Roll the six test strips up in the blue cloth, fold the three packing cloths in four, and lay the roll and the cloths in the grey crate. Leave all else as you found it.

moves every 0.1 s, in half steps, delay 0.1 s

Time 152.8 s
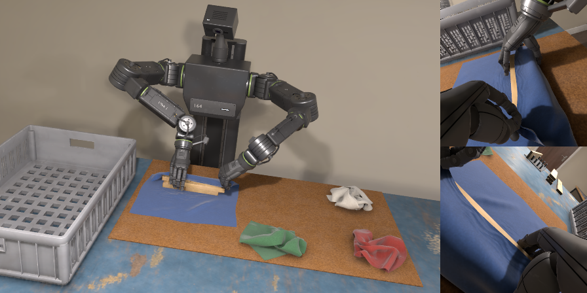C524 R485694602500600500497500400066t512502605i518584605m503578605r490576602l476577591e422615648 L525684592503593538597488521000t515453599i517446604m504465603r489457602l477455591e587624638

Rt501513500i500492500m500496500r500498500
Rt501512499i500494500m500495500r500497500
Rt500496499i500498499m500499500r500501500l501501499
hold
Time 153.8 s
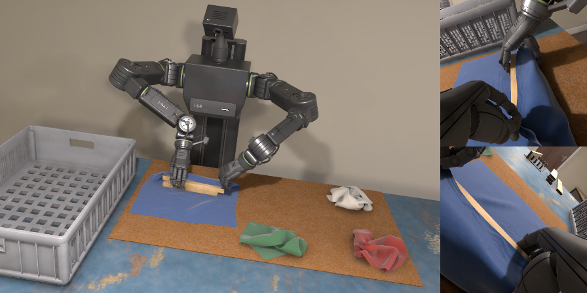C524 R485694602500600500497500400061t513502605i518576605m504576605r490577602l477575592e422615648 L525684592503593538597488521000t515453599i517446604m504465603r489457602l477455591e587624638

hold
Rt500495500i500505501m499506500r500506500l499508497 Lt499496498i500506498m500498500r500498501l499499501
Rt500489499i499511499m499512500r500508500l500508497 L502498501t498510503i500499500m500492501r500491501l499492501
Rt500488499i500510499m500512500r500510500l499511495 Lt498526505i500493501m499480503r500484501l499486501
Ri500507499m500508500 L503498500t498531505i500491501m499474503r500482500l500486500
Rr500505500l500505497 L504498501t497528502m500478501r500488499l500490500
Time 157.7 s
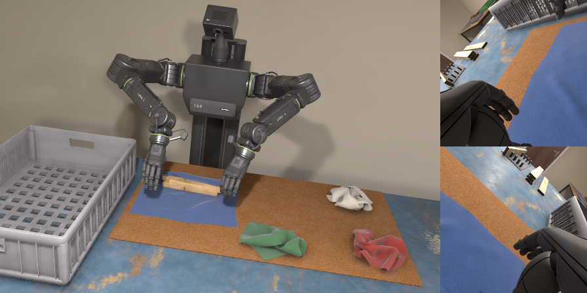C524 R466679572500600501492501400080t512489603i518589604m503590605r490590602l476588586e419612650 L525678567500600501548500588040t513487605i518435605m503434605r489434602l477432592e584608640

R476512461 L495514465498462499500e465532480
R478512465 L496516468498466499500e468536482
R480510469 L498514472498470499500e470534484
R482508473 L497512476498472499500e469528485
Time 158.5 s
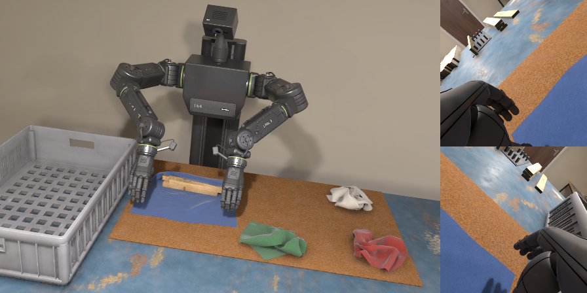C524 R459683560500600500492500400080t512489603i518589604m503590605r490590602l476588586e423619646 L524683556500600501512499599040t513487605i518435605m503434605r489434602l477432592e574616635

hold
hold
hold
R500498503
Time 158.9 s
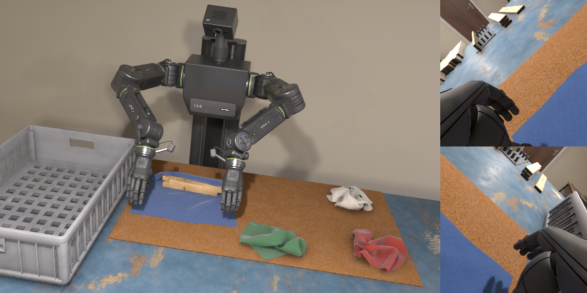C524 R458684558500600500492500400080t512489603i518589604m503590605r490590602l476588586e424620646 L524684555500600500508500600040t513487605i518435605m503434605r489434602l477432592e572617634

hold
Rt500502501i500498501m500497500r500497500l500498501 Lt500498500i500502500m500502500r500502500l500502500
R500502503t500507501i500492501m500492500r500491500l500494503 L500500503t500494500
R499504502t500511501i500488501m500488500r500488500l500492504 L502502501t500498500r500501500
R499506502t500512501i500488500m500488500r500488500l500495503 L503506502
R499508502i500489500m500488500r500488500 L503508502
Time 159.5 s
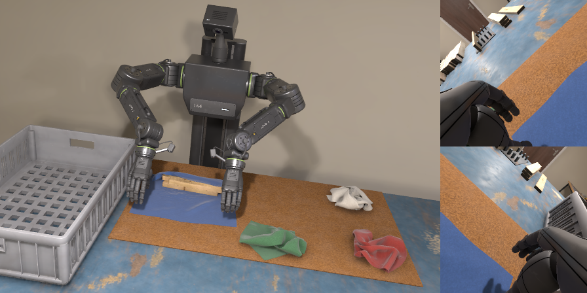C524 R458684558500600500492500400074t512494604i517581606m503582605r490582602l476582589e424620646 L524684554500600500508500600035t513484605i518436605m503436605r489436602l477434592e572617634

R499510502i500489500m500488500r500488500l501495502 L504512501
R499514502t500504498i500490500m500489500r500490500l500491502 L504514501
R498516499t500508499i500496500m500495500r500495500l500488501 L504516501
R498518499t500510500i500497500m500497500r500497500l500495500 L504518501
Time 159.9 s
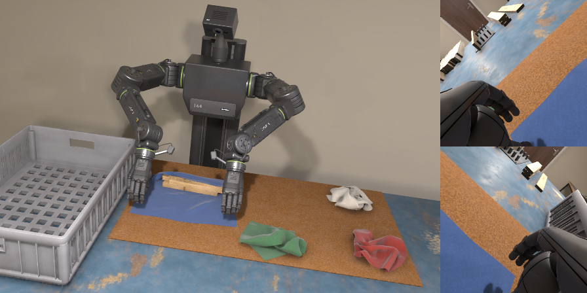C524 R458686558500600500492500400050t512504605i517567606m503567605r490567602l477575592e424621646 L525686554500600500508500600036t513485605i518437605m503436605r489436602l477434592e572618634

R498518499t500503500i500497499m500498499l500495500 L506518499
R497518500t501508499i500493499m500496499 L506518499
R497518500t500503500i501500500m500499500 L506516499
R497518500t500506499i500498500m500499500 L504516501
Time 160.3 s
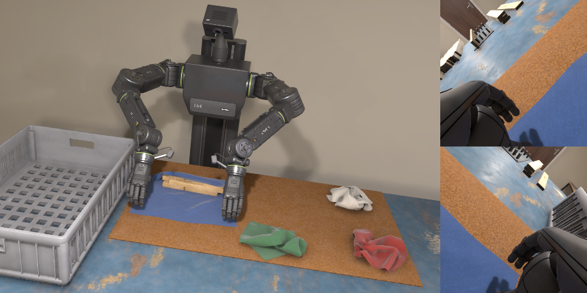C524 R457690557500600500492500400037t513513604i517562605m503563605r490564602l477567592e425623645 L525690554500600500508500600036t513485605i518437605m503436605r489436602l477434592e572621634

R497516500t500500501i500503500m500502500 L504516501
R497512500t500499500i500502500m500501500 L504514501
R499510502 L504512501
R499510502 L504510501
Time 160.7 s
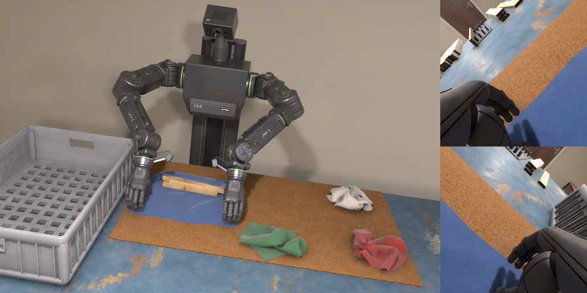C524 R457693557500600500492500400034t513516605i518563605m503563605r490564602l477566592e426626645 L526693553501600500508500600036t513485605i518437605m503436605r489436602l477434592e572623633

R500510500 L503510502
R500510500 L503508502
R500508500 L502508501
L502506501
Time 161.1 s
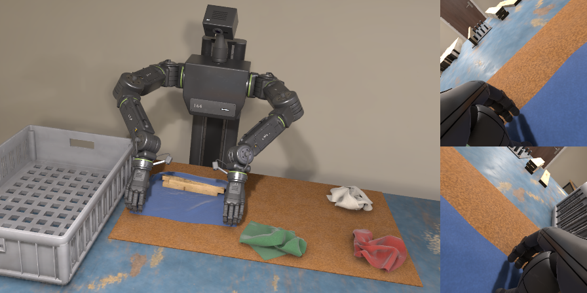C524 R457695556500600500492500400036t513515604i518563605m503563605r490564602l477566592e426627645 L527695553500600500508500600036t513485605i518437605m503436605r489436602l477434592e572624633

R500504503 L500504503
L500504503
hold
hold
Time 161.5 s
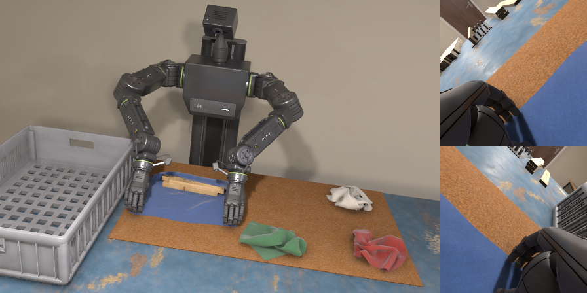C524 R457695556500600500492500400036t513515604i518564605m503564605r490564602l477566592e426628645 L527695553500600500508500600036t513485605i518437605m503436605r489436602l477434592e571624633

Rt500503500i500498500m500498500r500497500l500499500 L502504504t500498500i500502500m500503500r500503500l500503500
R499504504t500505500i500496500m500496500r500495500l500496500 Lt500495500i500505500m500505500r500505500l500505500
Rr500495500 L501504506l500505500
R500504507t500504500i500496500m500496500r500495500l500496500 L501504506t500495500i500505500m500505500r500505500l500505500
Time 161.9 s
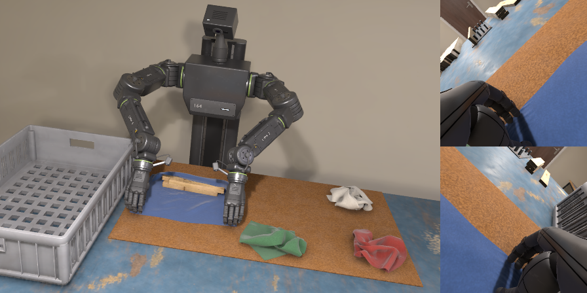C524 R457695557500600500492500400032t513517604i518562605m503561605r490560602l477563592e426628645 L527695553500600500508500600032t513484605i518439605m503439605r489439602l477438592e572625633

Rt500504500i500496500m500496500r500495500l500496500 L501504506t500494500i500505500m500505500r500505500l500505500
R501504506t500504500i500496500m500496500r500495500l500496500 Li500505500m500505500r500505500l500505500
R501504506t500504500i500496500m500496500r500495500l500495500 L501504506t500494500i500505500m500505500r500505500l500505500
R500504507t500505500i500495500m500496500r500495500l500495500 Lt500493499i500505500m500505500r500505500l500505500
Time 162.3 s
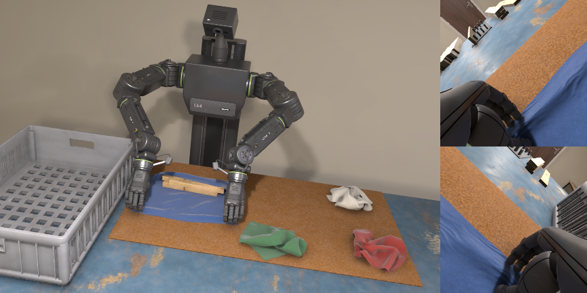C524 R457695557500600500492500400025t512519604i518559605m503557605r490554602l477558592e426627645 L527695554500600500508500600023t512481605i518445605m503445605r489445602l477444592e572624633

Rt500505500i500495500m500496500r500495500l500494500 L502506504t500493499i500505500m500505500r500505500l500505500
Rt500505500i500495500m500496500r500495500l500494500 L502506504t500493500i500505500m500505500r500505500l500505500
R499504504t500505500i500494500m500496500r500495500l500494500 L503504507t500495500i500506500m500505500r500505500l500505500
R500504507t500506500i500494500m500496501r500495500l500494500 Lt500495500i500502500m500505500r500505500l500505500
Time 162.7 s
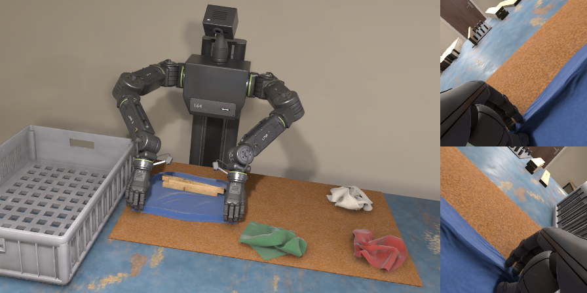C524 R457695558500600500492500400017t512523605i518555606m503552605r490548602l477551592e425627645 L527695554500600499508500600011t512474605i518449606m503451605r489451602l476450592e572624633

Rt500506500i500493500m500496501r500495500l500494500 L501506508t500494500i500501499m500505500r500505500l501505500
R500504507t500506500i500492499m500495500r500494500l500494500 Lt500494500m500505500r500505500l501506500
R500506507t500506500i500492499m500494500r500494500l500494499 L501506508t500494500m500506500r500505500l500506500
R500506507t500506499i499492499m500494499l501495499 Lt500493500m500506500r500505500
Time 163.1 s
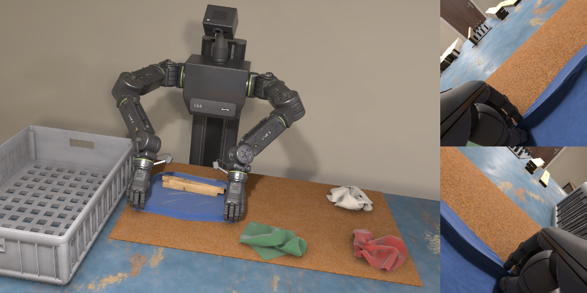C524 R457695558500600499492499400005t512530605i518549606m503546606r489542603l476544592e425627645 L527695555500600500508500600002t512468605i518450605m503457606r489457602l477457592e573624633

R498504506t500507500i499494500m500494500 L503506507t500493499m500503499
R498504506t500507500i500494499m500494500 Lt500492499r500501500l501500500
R498504506t500507499i500494498 Lt501491497i500503499m501504498
R498506506t501509497m500497498 L501506506t501487495i500505499m501506498e504512501
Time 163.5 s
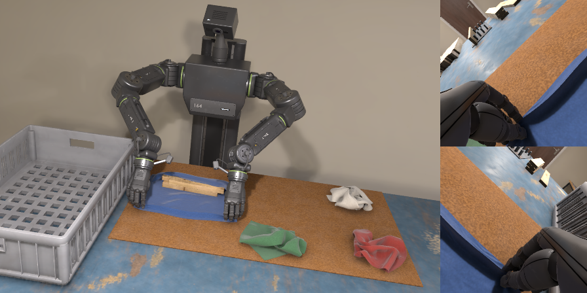C524 R457695559500600500492500400000t512532606i518543606m503541607r490539602l477540591e424626645 L527695555500600500508500600000t513465606i518450605m503457606r489461602l477460592e573623634

Rt501516495i499491496m501494497 Lt501485494i499507498m501508497r500501500l500501500e506514502
Rt502518494i499490496e506496499 L501506506t500486495
hold
hold
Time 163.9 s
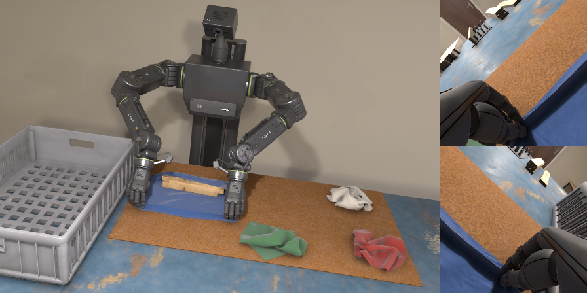C524 R457695559500600500492500400000t513533606i519543606m504541606r490538602l477540591e424626645 L527695556500600500508500600000t514464605i517452605m503458606r489462602l477460592e574624634

hold
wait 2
R501494508t501520494i497489496m500493497 L501496506t500484494i500506498
R501482513500498500500t501524491i497487494m500492496 L501486508499502502500t501480492i500509497m501509496
R502462518497496500500t502525491i497486494m500491496 L501468513t501479492
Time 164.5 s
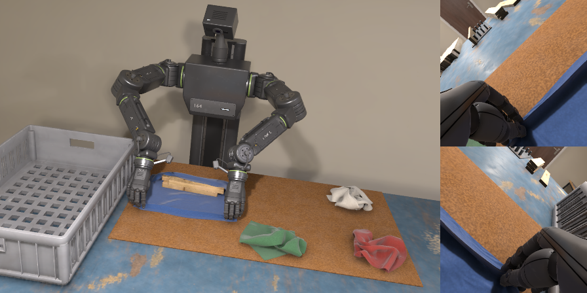C524 R457695560500600500492500400000t513534606i519543606m504541607r490538602l477540591e424625645 L527695556501600500508500600000t514464605i517452605m503458607r489462602l477460592e574624634

R503444524494496501500 L502452518496504502500
R502434528494496501500 L501440523494504501500t501479491
R502434528496496499500t502524491 L502440526494506501500
R504436530496494499500 L502442526494506501500
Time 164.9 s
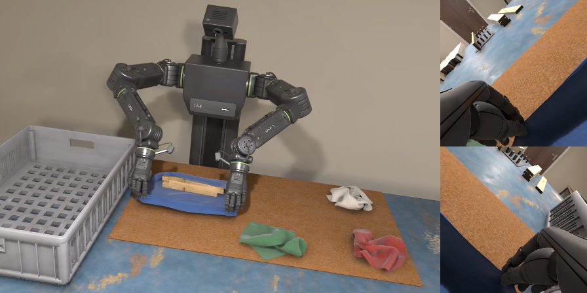C524 R457686563500600497494497400000t513535606i518544606m502540606r490538602l477540591e420619648 L527687559500600497510503599000t514463605i518452605m505457607r489462602l477460592e579620635

R502438531 L502446528496506499500e524466515
R502440538496494499500 L503448534496506499500e524462517
R503444544496496499500e474460526 L502448538494504501500
R503448548494494501500 L504452542494504501500
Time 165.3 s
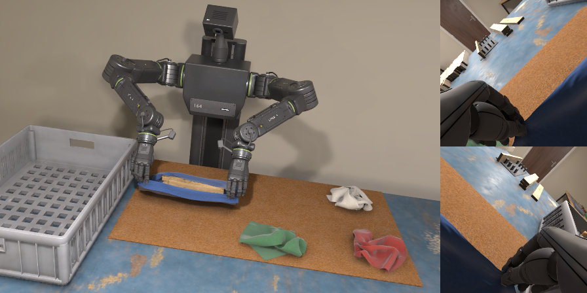C524 R458676568500600494498494400000t512535606i518544606m502540606r490538602l477540591e414613652 L528678563499600494514506599000t514463605i518452605m505457607r489462602l477460592e584614638

R505452552 L504456547496504502500
R503456554497494500500 L505460548497506500500
R504460557497496500500 L503464551497506500500
R504464560496494499500 L503468554496506499500
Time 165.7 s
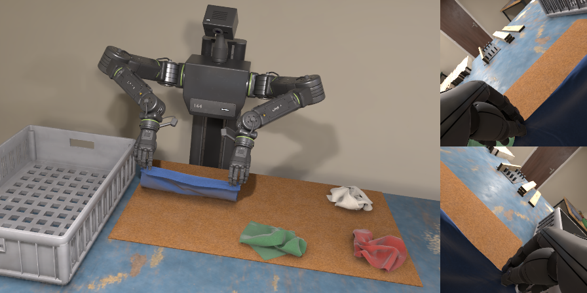C524 R458667577500600491501491400000t512535606i518544606m502540606r490538602l477540591e409607658 L528670571498600491516509598000t514463605i518452605m505457607r489462602l477460592e590609642

R504468564496496499500 L504472557494506501500
R504474567496494499500 L504476560494506501500
R506478568496496499500e471486534 L504480560496506502500e531488525
R506486568496494499500e472488532 L505486562496506502500e529490525
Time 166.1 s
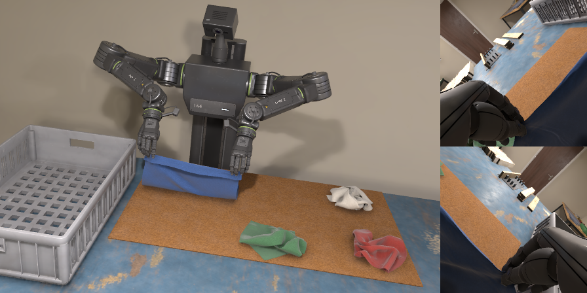C524 R459662587500599488503488401000t512535606i518544606m502540606r490538602l477540591e403604664 L529666580498599488520513597000t514463605i518452605m505457607r489462602l477460592e596606647

R505490569 L505490562496504502500
R505496569497494500500 L505496562494506501500
R505502569496494499500 L505500562494506501500
R505510569496494499500 L505508562494506501500
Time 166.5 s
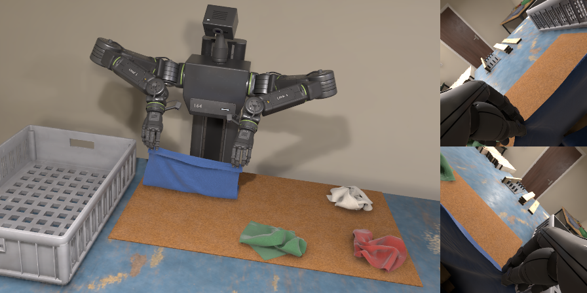C524 R460661599501599486506486401000t512535606i518544606m502540606r490538602l477540591e398603670 L530664590496599485523516596000t514463605i518452605m505457607r489462602l477460592e602605652

R506518568496494499500 L504514560494506501500
R504526567496494499500e478514521 L506522558494506501500
R505532562494494501500 L505528555494508501500
R504540557494494501500 L505536552494506501500
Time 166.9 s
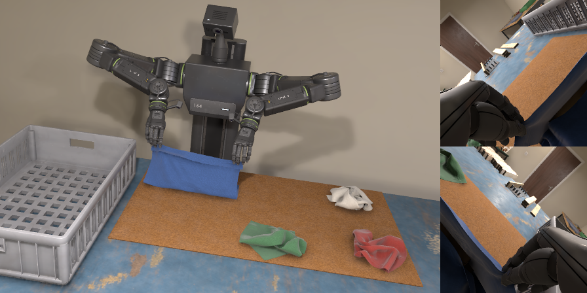C524 R461664610502598482510482402000t512535606i518544606m502540606r490538602l477540591e393605674 L530667600495598481526520595000t514463605i518452605m505457607r489462602l477460592e608607655

R503544551496494499500 L504540547496506502500e517526507
R502550546496494499500 L503544541496506502500e514528505
R501552540494494498500 L503546534496508502500e512530504
R503552534496494499500 L502544528494506501500e512530501
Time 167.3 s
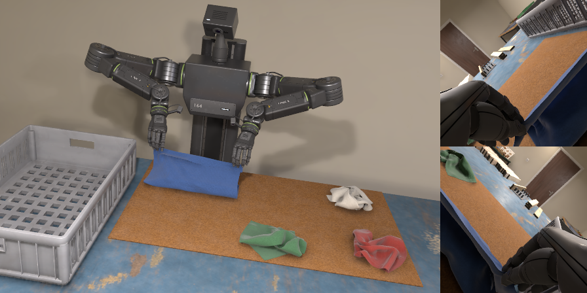C524 R462672618503598479513479403000t512535606i518544606m502540606r490538602l477540591e390610676 L531674608493597479529523593000t514463605i518452605m505457607r489462602l477460592e611612657

R502546528496496499500 L502538521494506501500i499510496e506528499
R501536520498496499500e492540501 L501530516
R500526514498498499500e490538503 L502520511
L500512507499502502500
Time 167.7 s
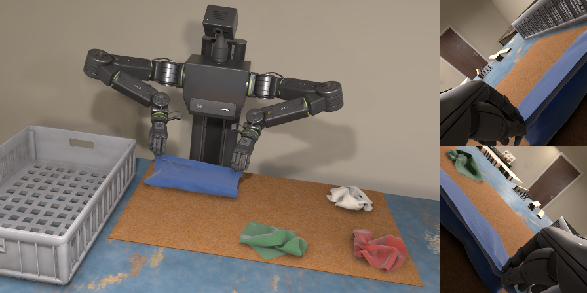C524 R462679622504597477515476404000t512535606i518544606m502540607r490538602l477540591e388616676 L531681611492597476532525591000t514463605i518452605m505457607r489462602l477460592e612617657

hold
R500500503 L500500503
hold
hold
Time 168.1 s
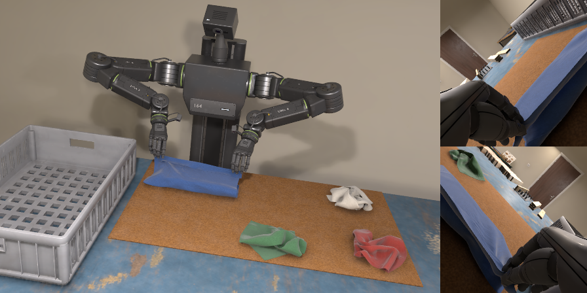C524 R462681623504597477516476404000t512535606i518544606m502540607r490538602l477540591e387619677 L531682611491597476533526591000t514463605i518452605m505457607r489462602l477460592e613618657

R500508503 L500506503500496500500
R499518504502502501500 L501514506501494498500
R499528504504504501500 L500520507503492500500
R500530503506506502500 L500522507504492498500
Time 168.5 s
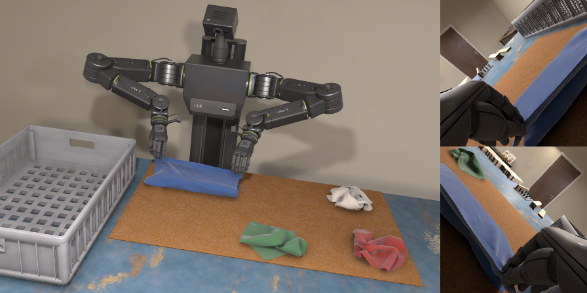C524 R462683623504597477515477404000t512535606i518544606m502540607r490538602l477540591e388620676 L531683612492597476531525592000t514463605i518452605m505457607r489462602l477460592e612619656

R500532500507506500500 L501524506506492499500
R501532498509506501500 L499526504507494497500
R501532496509506501500 L500526500507494497500
R499530494509504501500 L500524497507496497500
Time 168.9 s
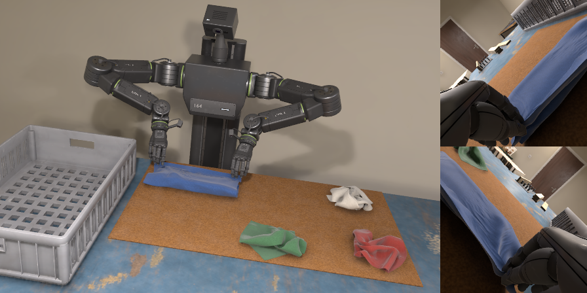C524 R462688623502598482512481402000t512535606i518544606m502540606r490538602l477540591e389622673 L531687612494598479527522594000t514463605i518452605m505457607r489462602l477460592e611621654

R499526494507504500500 L500520497507496497500
R499520494506502502500 L498516499507498497500
R500512497
R500506500502500501500 L502504501
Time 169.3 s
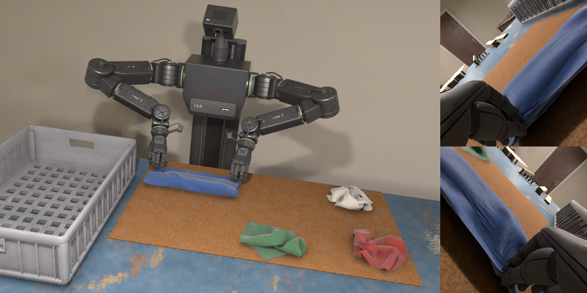C524 R462693622501599486510486401000t512535606i518544606m502540607r490538602l477540591e391624671 L531691612496598483525518595000t514463605i518452605m505457607r489462602l477460592e609622652

hold
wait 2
Rt502523491m502493496 L500500503
R499500504t502514495i499493497m502500498r499506501l498506502 L501500506502498501500t499489495i499504498m498503497r499494501l499496501
R500500507503500500500t501496499i500509501m501512500r499514501l497515502 L500500507503498500500t498507499i500493500m498488500r499486502l498484501
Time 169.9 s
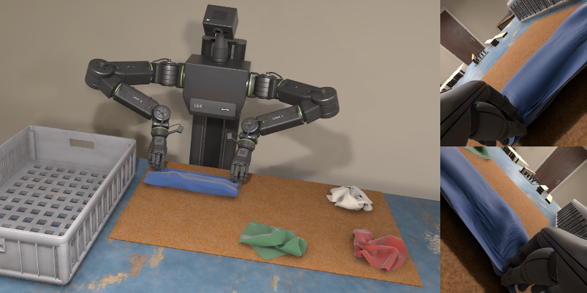C524 R462693622501599486510486401000t512535606i518544606m502540606r490538602l477540591e391624670 L531692612496599483525517595000t514463605i518452605m505457607r489462602l477460592e608622652

R500500510504500501500t500484499i500517500m500521500r500521500l499521501 L501500508503500500500t498519499i500486500m499481498r500478500l499479500e498490499
R499500512504500501500t500479499i500517500m501520499r500515499l501520499e504492498 L500500510504500498500t498523500i500486501m500482499r501482499l500481500
R499500512504500501500t500483499i500512498m501512499r501507499l502511498 L502502511t499516500i500491500l501491499
R499500512504500501500t500493499i500505499r501506499l501505499 L502502511506500499500i500497500r501495499l501495499
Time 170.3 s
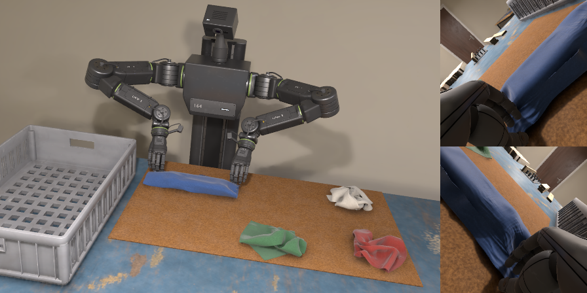C524 R462694623501599488510488401022t513523605i518558606m502558606r489557603l475560593e391624670 L532692613496599485525516596024t513478605i518440605m503441606r489442603l475441593e608621652

R500500510504500501500i500501499 L502502511l501497499
R500500510504500501500r500504500 L503500510506500499500
R500500510504500501500 L503500510e503506502
R501500508 L501500508e509514504
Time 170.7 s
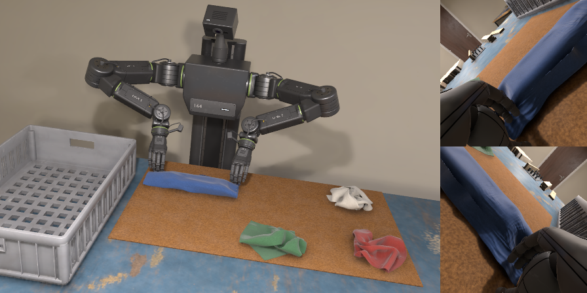C524 R462694625501600491510491401034t513516604i518563605m503563605r490563602l476565592e391623670 L532692615497599488525513596034t512484604i518437605m503438605r490437602l477435592e608621652

R500500507503500500500 L500500507503500500500e509518504
L501500506
R499500504
R499500504
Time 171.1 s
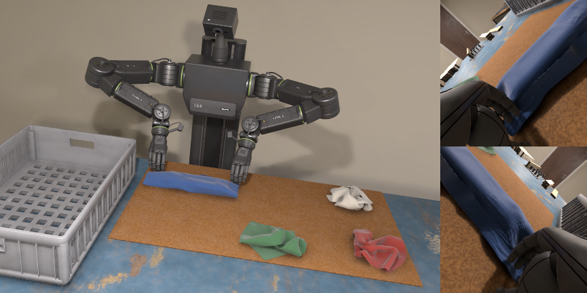C524 R462694626501600493510493401034t513516604i518563605m503563605r490563602l476565592e391623670 L532692616497599490525511596035t512485604i518437605m503438605r490437602l477435592e609623653

hold
hold
hold
R500498510506500502500 L502500511504500498500
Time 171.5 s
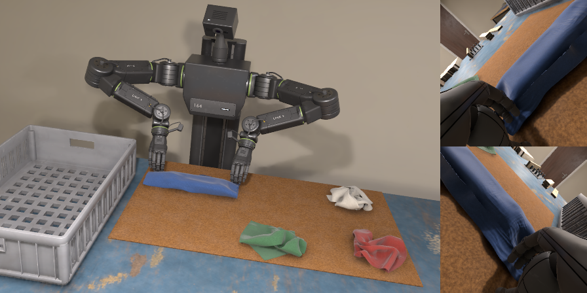C524 R462694626501600493510493401034t513516604i518563605m503563605r490563602l476565592e391623671 L532693616497599490525511596035t512485604i518437605m503438605r490437602l477435592e610623653

R501498520512500501500 L502502521507500497500
R502496528516500502500 L502502531512500496500
R500494532518500503500 L505502535512500496500
R502482526515500503500 L504492532512500496500
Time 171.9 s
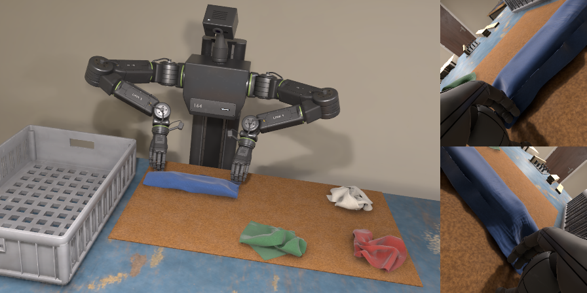C524 R462694629500600499510499400034t513516604i518563605m503563605r490563602l476565592e391622671 L533693619499600494525506597035t512485604i518437605m503437605r490437602l477435592e610623653

R500472517 L503480527510500497500
R500464510504500501500 L503468517
R499462504 L502464511503500500500
R500462503e499474509 L500462507
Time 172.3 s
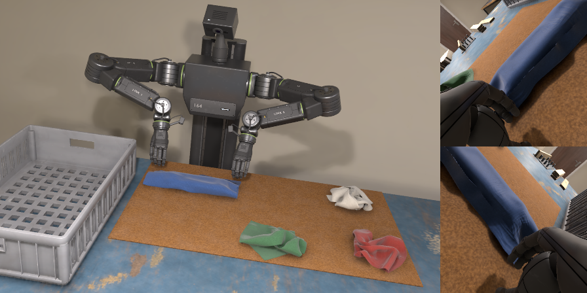C524 R462690632499600505510505401034t513516604i518563605m503563605r490563602l476565592e391619672 L533690623500600499525501597035t512485604i518437605m503437605r490437602l477435592e610621654

R500464503 L499464504e504474508
R500470503 L500468503
R500478503 L500476503
R500486500
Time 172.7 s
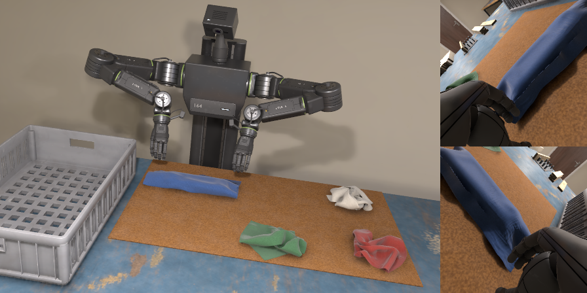C524 R462684632499600505510505401034t513516604i518563605m503563605r490563602l476565592e390615673 L533684624500600500525500597035t512485604i518437605m503437605r490437602l477435592e611617656

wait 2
L500498503
hold
L500498500
R503498492501502498500 L497498490503500500500
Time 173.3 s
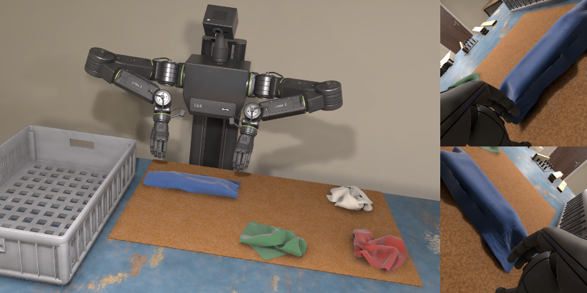C524 R462683632499600505510505401034t513516604i518563605m503563605r490563602l476565592e390614674 L533683624500600500525500597035t512485604i518437605m503437605r490437602l477435592e612616656

R507498480503502500500 L492498480506498499500
R510496468 L489496470506498499500
R511496461503502500500 L488494465507496497500
R512494459503502500500 L488494462507498497500
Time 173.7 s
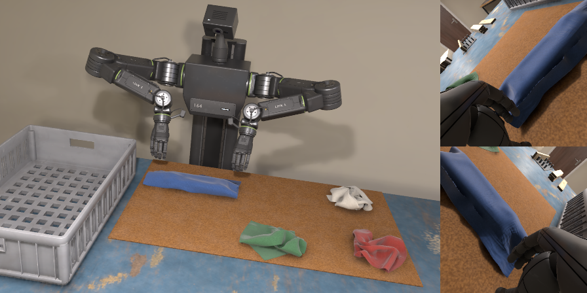C524 R463682629499600506509506401034t513516604i518563605m503563605r490563602l476565592e392613672 L532683621501600502524498597035t512485604i518437605m503437605r490437602l477435592e610615655

R512496459503504500500 L485494462508496499500
R512498459 L487502464
R512504462502502501500e523494475 L488510469506496499500
R508516474502502501500e521500478 L494524481
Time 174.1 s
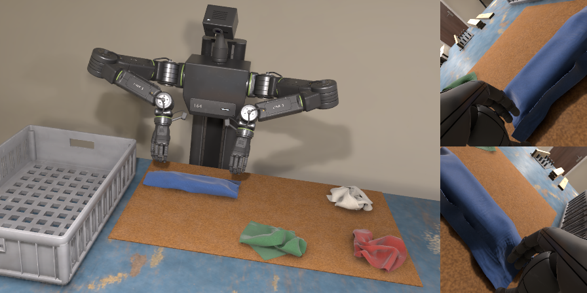C524 R465682622500600508507508401034t513516604i518563605m503563605r490563602l476565592e395612668 L530682615502600507522493597035t512485604i518437605m503437605r490437602l477435592e606614651

R505530486 L497532493e489510487
R502540497 L499538502e493516490
R500542503 L500538507e494516491
R500542507 L501536516
